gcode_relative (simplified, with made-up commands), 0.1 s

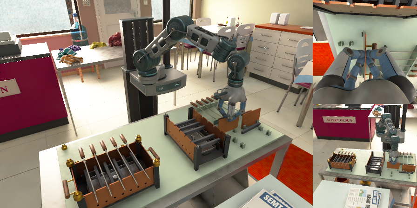R 619 88 111, 0 0 -100, -71 70 0, 4, tips 0 -11 157, 12 0 157, 0 12 157, -11 0 157. Base. Camera 1155 -561 623, -78 40 -49, 48 88 -3

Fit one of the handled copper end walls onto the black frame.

G91 G1 X-3.5 Y-4.0 Z23.5 A0.0 B0.0 C0.0 S0.0
M100 (thumb) 0.0 0.2 -1.0
M100 (index) -1.3 0.0 -1.4
M100 (middle) 0.0 -1.3 -1.3
M100 (ring) 0.7 0.0 -1.8
